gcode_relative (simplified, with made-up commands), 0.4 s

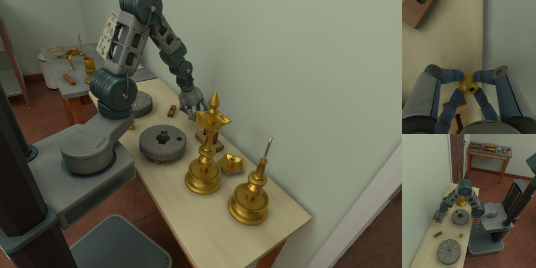R 593 -30 62, 34 -15 -93, 32 -91 26, 34, tips 0 -27 156, 25 0 156, 0 25 157, -28 0 157. Base. Camera -230 -562 698, 68 41 -61, 58 -81 10

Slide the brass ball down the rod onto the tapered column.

G91 G1 X0.2 Y0.0 Z18.0 A0.0 B0.0 C0.0 S19.0
